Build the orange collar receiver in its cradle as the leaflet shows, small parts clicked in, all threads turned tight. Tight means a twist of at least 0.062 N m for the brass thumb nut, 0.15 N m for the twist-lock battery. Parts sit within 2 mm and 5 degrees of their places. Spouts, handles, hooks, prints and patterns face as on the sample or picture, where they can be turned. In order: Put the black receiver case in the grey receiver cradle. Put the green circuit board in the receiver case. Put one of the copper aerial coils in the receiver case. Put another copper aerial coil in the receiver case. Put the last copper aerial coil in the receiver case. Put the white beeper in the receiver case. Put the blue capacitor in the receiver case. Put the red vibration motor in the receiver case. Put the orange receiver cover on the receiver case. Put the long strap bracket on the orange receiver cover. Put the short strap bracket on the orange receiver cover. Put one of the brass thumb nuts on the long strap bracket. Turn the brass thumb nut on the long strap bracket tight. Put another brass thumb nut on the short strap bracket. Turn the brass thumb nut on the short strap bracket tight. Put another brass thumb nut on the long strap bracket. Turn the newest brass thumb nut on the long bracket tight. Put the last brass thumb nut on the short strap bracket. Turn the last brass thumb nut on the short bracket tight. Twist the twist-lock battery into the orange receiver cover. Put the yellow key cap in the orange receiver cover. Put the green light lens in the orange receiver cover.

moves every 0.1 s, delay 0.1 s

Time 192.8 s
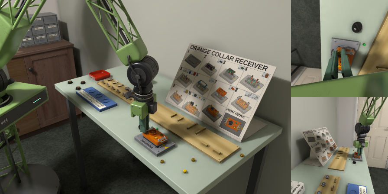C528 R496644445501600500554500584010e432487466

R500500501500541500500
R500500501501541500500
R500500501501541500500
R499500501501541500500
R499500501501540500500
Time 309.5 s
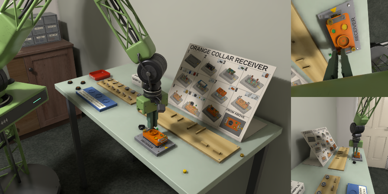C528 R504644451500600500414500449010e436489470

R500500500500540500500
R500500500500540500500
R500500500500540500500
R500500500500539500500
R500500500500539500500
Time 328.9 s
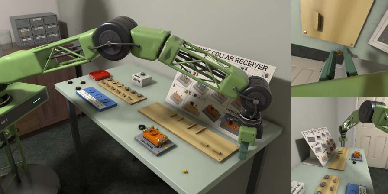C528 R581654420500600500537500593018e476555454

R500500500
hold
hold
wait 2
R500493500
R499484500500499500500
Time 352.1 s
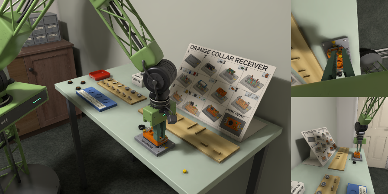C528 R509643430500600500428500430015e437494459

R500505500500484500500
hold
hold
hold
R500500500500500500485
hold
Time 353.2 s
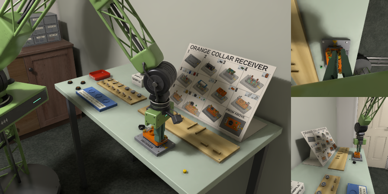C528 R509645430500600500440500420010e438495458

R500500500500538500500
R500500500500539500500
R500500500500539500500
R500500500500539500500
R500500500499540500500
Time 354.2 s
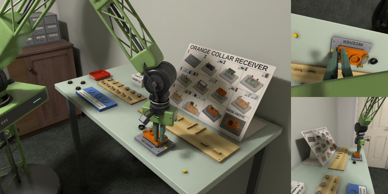C528 R509645430500600500413500549010e438495458

R500500500500539500500
R500500500500539500500
R500500500500540500500
R500500500500540500500
R500500500500539500500
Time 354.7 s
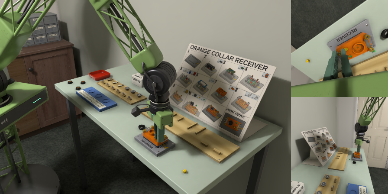C528 R509645430500600500469500595010e438495458

R500500500500539500500
R500500500500539500500
R500500500500539500500
R500500500500539500500
R500500500500540501500
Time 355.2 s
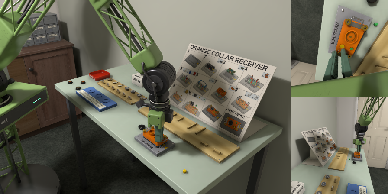C528 R509645431500600500540500592010e438495458

R500500500500540501500
R500500500500539500500
R500500500500539500500
R500500500500539500500
R500500500500539500500
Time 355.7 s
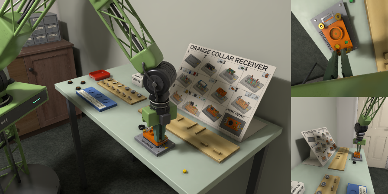C528 R509645431500600500591500541010e438495458

R500500500500539500500
R500500500500540500500
R500500500500540500500
R500500500500539500500
R500500500500539500500
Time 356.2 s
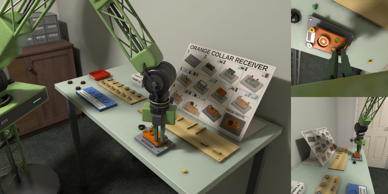C528 R509645431500600500595500468010e438495459

R500500500500539500500
R500500500500539500500
R500500500500539500500
R500500500500540500500
R500500500500540500500
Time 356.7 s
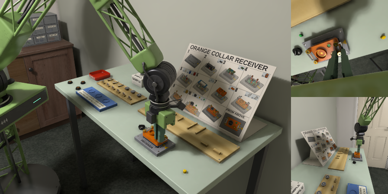C528 R509645431500600500549500413010e438495459

R500500500500539500500
R500500500500539500500
R500500500500537500500
R500500500500523500500
hold
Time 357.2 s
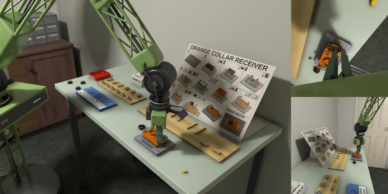C528 R509645430500600500482500402010e438495459

hold
hold
R500499500500500500510
R500499500500500500505
hold
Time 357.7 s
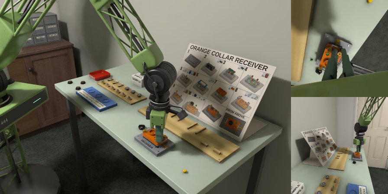C528 R509644430500600500480500402017e438495459

hold
R500499500500494500500
R500495500500484500500
R500494500500473500500
R500497500500465500500
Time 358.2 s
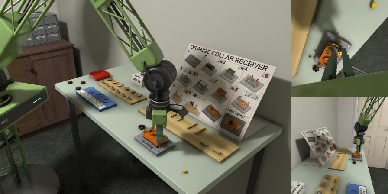C528 R509643430500600500496500400015e437494459

R500500500500460500500
R500500500500459500500
R500500500500459500500
R500501500501460500500
R500500500501460500500
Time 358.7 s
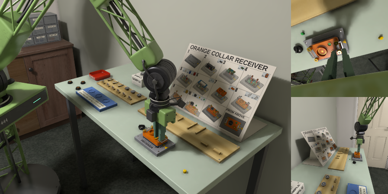C528 R509643430500600500564500424015e437494459

R500500500500459500500
R500500500500459500500
R500500500500459500500
R500500500500459500500
R500500501500459500500
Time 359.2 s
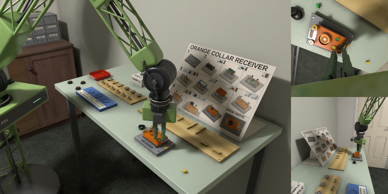C528 R509643430500600500599500489015e437494459

R500500500500460500500
R500500500500460500500
R500500500500459500500
R500500500500459500500
R500500500500459500500
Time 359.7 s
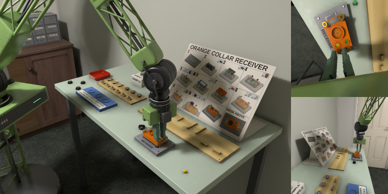C528 R509643431500600500579500561015e437494459

R500500500500459500500
R500500500500460500500
R500500500500460500500
R500500500500459500500
R500500500500459500500
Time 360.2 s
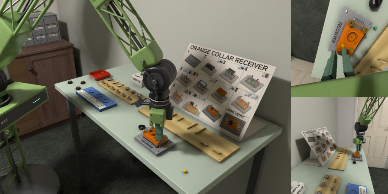C528 R509643431500600500516500599015e437494459

R500500500500459500500
R500500500500459500500
R500500500500460500500
R500500500500460500500
R500500500500459500500
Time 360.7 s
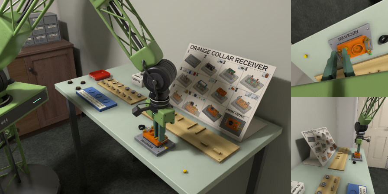C528 R509643431500600500443500582015e437494459

R500500500500459500500
R500500500500459500500
R500500500500459500500
R500500500500459500500
R500500500500460500500
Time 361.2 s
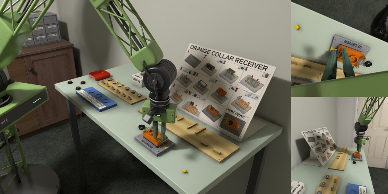C528 R509643431500600500402500520015e437494459

R500500500500460500500
R500500500500459500500
R500500500500459500500
R500500500500459500500
R500502500500462500500
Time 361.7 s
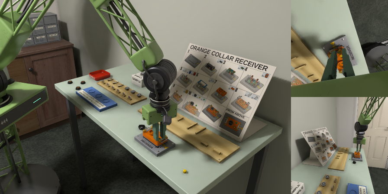C528 R509643430500600500415500447015e437494459

R500505500500468500500
R500505500500478500500
R500503500
R500500500500498500500
R500500500
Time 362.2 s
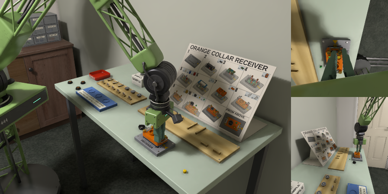C528 R509644430500600500444500417015e438495459

hold
R500500500500500500484
hold
hold
hold
hold
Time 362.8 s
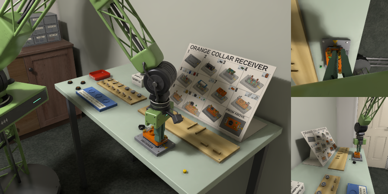C528 R509644430500600500444500417010e438495459

hold
R500500500500509500500
R500500500500525500500
R500500500500536500500
R500500500500539500500
R500500500500539500500
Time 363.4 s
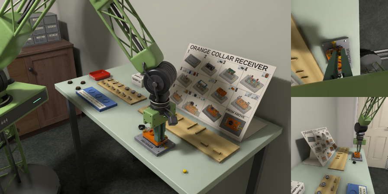C528 R509645430500600500421500439010e438495458

R500500500500539500500
R500500500500539500500
R500500500500539500500
R500500500500539500500
R500500500500539500500
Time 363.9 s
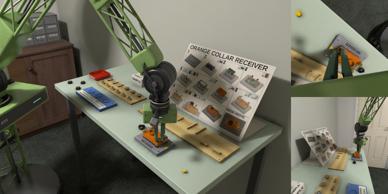C528 R509645430500600500400500507010e438495458

R500500500500539500500
R500500500500540500500
R500500500500540500500
R500500500500539500500
R500500500500539500500
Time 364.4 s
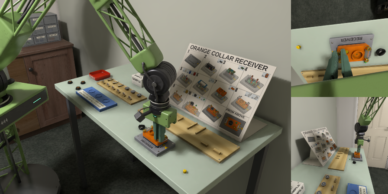C528 R509645431500600500431500573010e438495458

R500500500500539500500
R500500500500539500500
R500500500500539500500
R500500500500540500500
R500500500500540500500
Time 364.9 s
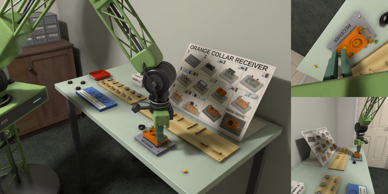C528 R509645431500600500497500600010e438495458

R500500500500539500500
R500500500500539500500
R500500500500539500500
R500500500500539500500
R500500500500539500500
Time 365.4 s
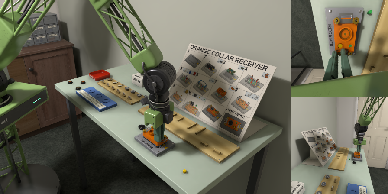C528 R509645431500600500565500576010e438495459

R500500500500540500500
R500500500500540500500
R500500500500539500500
R500500500500539500500
R500500500500539500500
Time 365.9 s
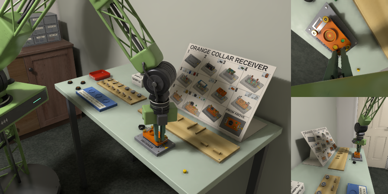C528 R509645431500600500599500512010e438495459

R500500500500539500500
R500500500500539500500
R500500500500540500500
R500500500500540500500
R500500500500539500500
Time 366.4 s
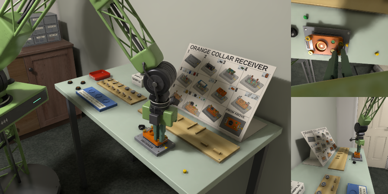C528 R509645431500600500582500442010e438495459

R500500500500539500500
R500500500500539500500
R500500500500539500500
R500500500500539500500
R500500500500540500500
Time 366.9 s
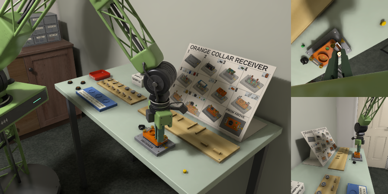C528 R509645430500600500522500403010e438495459

R500500500500531500500
R500500500500515500500
hold
hold
R500500500500500500510
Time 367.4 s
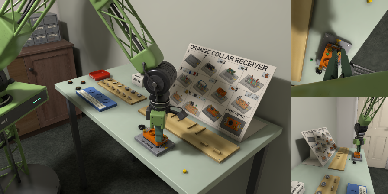C528 R509645430500600500479500402010e438495458

R500499500500500500505
hold
hold
R500500500500498500500
R500497500500489500500
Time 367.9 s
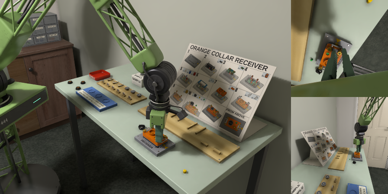C528 R509644430500600500479500402015e438495458

R500494500500478500500
R500496500500468500500
R500499500500462500500
R500500500500460500500
R500500500500459500500
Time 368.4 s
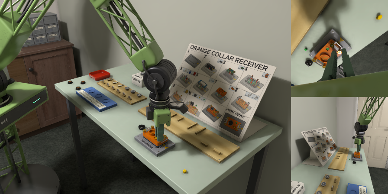C528 R509643430500600500524500403015e437494459

R500500500500459500500
R500500500500459500500
R500500500500459500500
R500500500500459500500
R500500500500460500500
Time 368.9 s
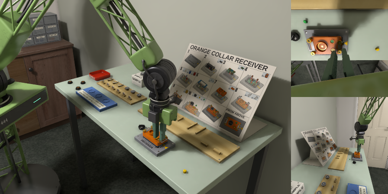C528 R509643430500600500585500447015e437494459

R500500500500460500500
R500501500500459500500
R500500500500459500500
R500499500500459500500
R500500500500459500500
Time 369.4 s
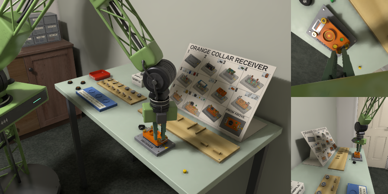C528 R509643430500600500598500520015e437494459

R500500500500460500500
R500500500500460501500
R500500500500459501500
R500500500500459500500
R500500500500459500500
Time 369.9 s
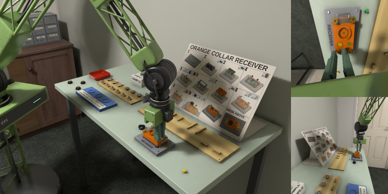C528 R509643430500600500557500582015e437494459

R500500500500459500500
R500501500500459500500
R500500500500460500500
R500500500500460500500
R500500500500459500500
